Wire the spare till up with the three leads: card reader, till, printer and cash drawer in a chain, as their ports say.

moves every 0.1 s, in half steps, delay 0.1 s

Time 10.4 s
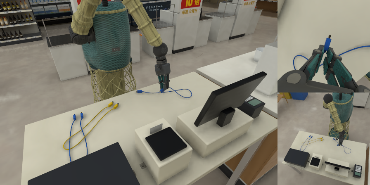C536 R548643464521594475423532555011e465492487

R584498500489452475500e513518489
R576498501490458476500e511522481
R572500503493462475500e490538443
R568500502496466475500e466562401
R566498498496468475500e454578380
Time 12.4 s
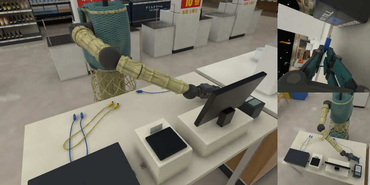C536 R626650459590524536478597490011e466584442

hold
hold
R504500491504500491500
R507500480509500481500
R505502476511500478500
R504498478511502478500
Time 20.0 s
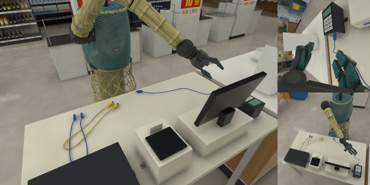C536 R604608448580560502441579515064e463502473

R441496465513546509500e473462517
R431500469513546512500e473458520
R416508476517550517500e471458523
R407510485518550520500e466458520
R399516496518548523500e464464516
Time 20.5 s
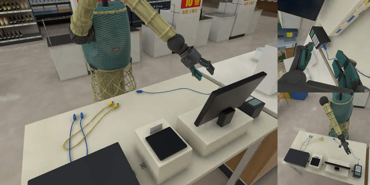C536 R586608440568570478447567551064e455491479

R394518507520546524500e462466512
R389520516521544525500e462468512
R387518527522542528500e463470513
R387518537523540529500e463472513
R388514545524536528500e463474513
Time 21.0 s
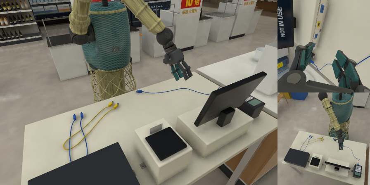C536 R556613444538588471463544582064e446481484

R392510553524534528500e465474514
R399508558524530528500e471478513
R408504559523528526500
R415502559522524524500
R424498556521520522500e477484511
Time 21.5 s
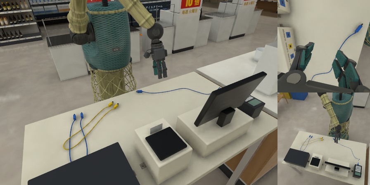C536 R528615459509598484482517597064e436475488

R435496552519518519500e485486514
R449496547515514516500e486488509
R460496538513512512500e488494506
R468496526510508510500e492496504
R480496518507506507500e494498501
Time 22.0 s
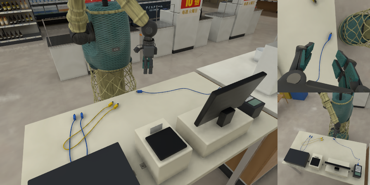C536 R512614471494600499495501600064e432471491

R492498511e498500499
Re501502498
hold
hold
R500520500e522502511
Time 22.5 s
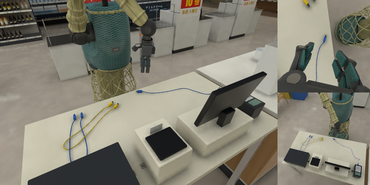C536 R511613473491600501497499600064e432471491

R500544500e550506524
R500570500502500501500e573514528
R500588500e578528512
R500594500e570540489
R500590500e560544479
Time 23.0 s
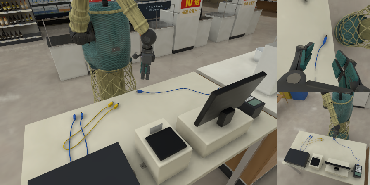C536 R510630473491600502497498600064e450477494

R500568500
R500544500
R500520500
R500506500
hold
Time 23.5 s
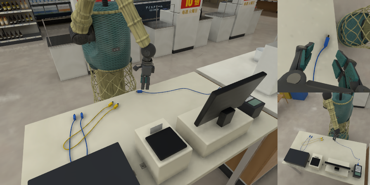C536 R510644473491600502497498600064e457483492

hold
R499514502500498500480
R496528502500498500467
R494538501
R496540502e524524488
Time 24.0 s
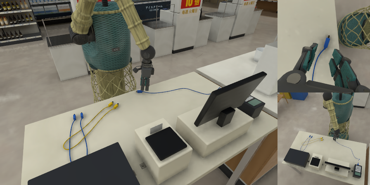C536 R510649473491600502496498600031e460486491

R496536502e517522483
R497528500500500500487e512518484
R499514502e506510492
R499504504e503502500
R499500504e500500503
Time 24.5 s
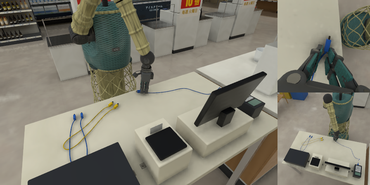C536 R509655474491600502496498600018e463490488

Re499500502
hold
R500498500500500500482
hold
hold
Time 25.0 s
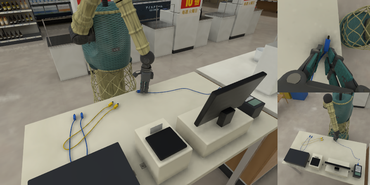C536 R509655474491600502496498600011e463490488

hold
hold
hold
R509484494500496500500
R524470488500490500500
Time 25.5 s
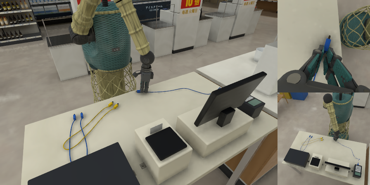C536 R510654474491600502495498600011e462489488

R552468469500476500500
R580474452500462500500e497524463
R597476442500454500500e504536454
R600476441497450498500e510536463
R586480456489444492500e515522486
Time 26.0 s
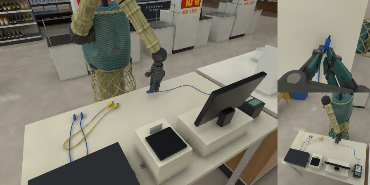C536 R531646461491600498461498592011e462495479

R572488473481436486500e514504508
R562492483478432479500e510492520
R557496487477432474500e506490519
R558496485478434469500e499490512
R561494485481436464500e498494503
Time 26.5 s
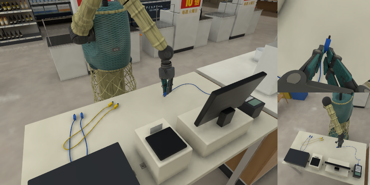C536 R549644455517597481417525551011e464495481

R563496484487438461500
R563498484489440457500
R565500483494442451500
R569500483499444447500
R570500482504450444500e484570419
